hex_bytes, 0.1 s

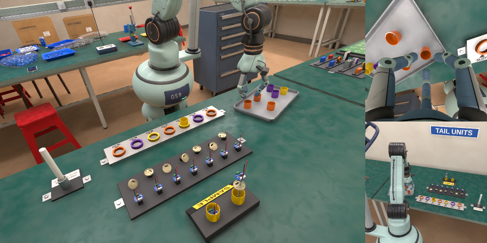R 218 368 687, 0 100 -1, -94 0 35, 38, tips 0 -28 147, 23 14 147, -23 14 147. Base. Camera 439, -5 57 82, 100 9 0

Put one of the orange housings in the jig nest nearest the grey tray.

7F47FE7FE800800800BAB800800800800800800800800800800800800
